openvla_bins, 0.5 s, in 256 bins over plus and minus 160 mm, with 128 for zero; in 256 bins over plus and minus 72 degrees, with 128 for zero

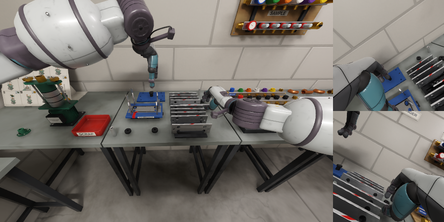R 217 -43 605, -13 28 95, -2 -96 28, 19, tips 22 38 153, 30 77 155, 6 78 154. L -64 -153 529, 0 79 62, 1 62 -79, 84, tips 21 -6 154, 30 -110 155, 6 -111 155. Base. Head -1 37. Camera 1229, 0 -79 -61

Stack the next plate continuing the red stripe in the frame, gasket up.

128 133 143 128 128 128 7 128 132 128 128 121 128 128 122 128 128 128 128 128 128 128 180 128 128 128 128 128 128 128 128 128 128 128 128 128 128
